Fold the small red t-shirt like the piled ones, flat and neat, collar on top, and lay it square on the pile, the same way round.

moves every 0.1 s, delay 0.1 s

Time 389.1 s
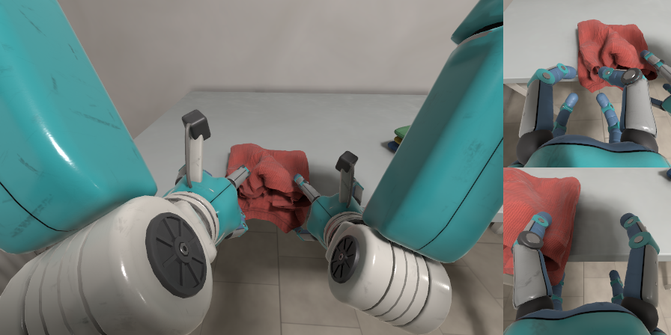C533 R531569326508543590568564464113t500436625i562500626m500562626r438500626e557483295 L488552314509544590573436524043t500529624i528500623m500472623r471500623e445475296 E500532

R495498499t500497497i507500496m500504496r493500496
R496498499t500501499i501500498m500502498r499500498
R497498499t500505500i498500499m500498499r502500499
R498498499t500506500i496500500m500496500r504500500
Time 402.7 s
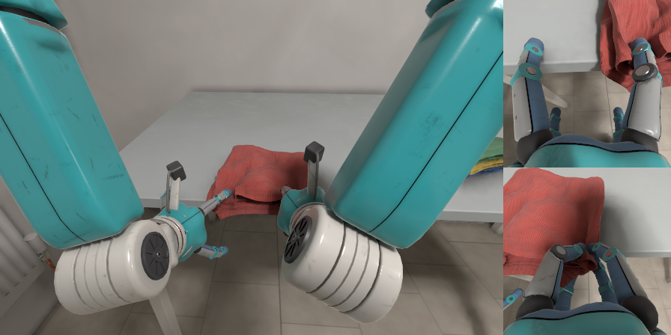C533 R520567325508548587567562460006t500489624i509500625m500509625r489500624e552481295 L474576327508555583574441532126t500573623i573500623m500427623r427500623e447480295 E500532

Lt500492503
hold
L496500500
L495500500e501499500
L494500500e505499499
L495500500e505499499
L495500500e502497500
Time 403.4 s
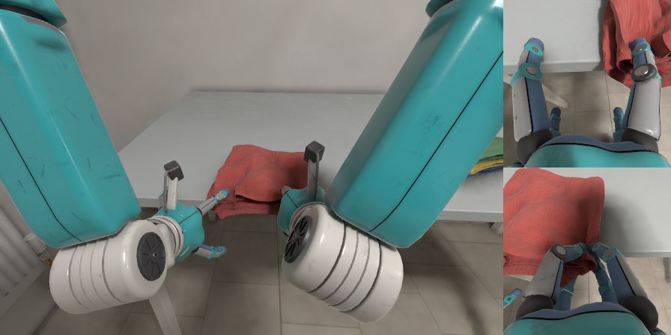C533 R520567325508548587567562460006t500489624i509500625m500509625r489500624e552480295 L473576327509555583574440532126t500573623i573500623m500427623r427500623e448479295 E500532

L495500500t500492502e501498500
L495500500e504499499
L495500500e504499499
L495500500
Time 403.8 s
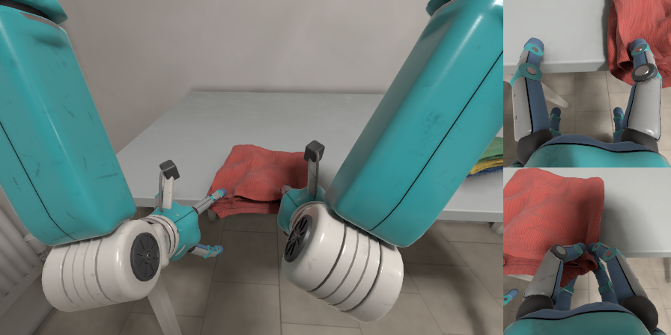C533 R520567325508548587567562460006t500489624i509500625m500509625r489500624e552480295 L472576327508555583574440532126t500572623i573500623m500427623r427500623e449478295 E500532

L496500500
L497500500
hold
hold
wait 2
